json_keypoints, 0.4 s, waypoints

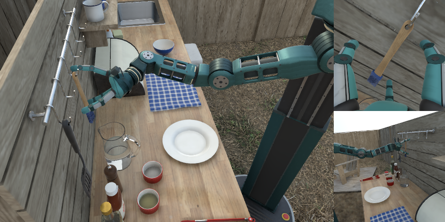R 583 -595 451, 80 -59 -13, -59 -80 -4, 148, tips 0 -84 153, 73 42 153, -73 42 153. Camera 932 1 996, -57 -43 -70, -59 80 -1
{"arm": {"points": [487.3, -525.1, 467.0, 633.1, -528.1, 454.4, 533.3, -662.8, 448.5], "thumb": [0.0, -84.5, 152.6], "index": [72.5, 41.9, 152.5], "middle": [-72.9, 42.1, 152.8]}}

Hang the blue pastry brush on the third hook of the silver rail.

{"arm": {"points": [433.4, -473.0, 467.1, 579.3, -475.4, 454.3, 480.0, -610.5, 448.2], "thumb": [0.0, -83.8, 152.7], "index": [72.8, 42.2, 152.4], "middle": [-73.5, 42.4, 152.5]}}
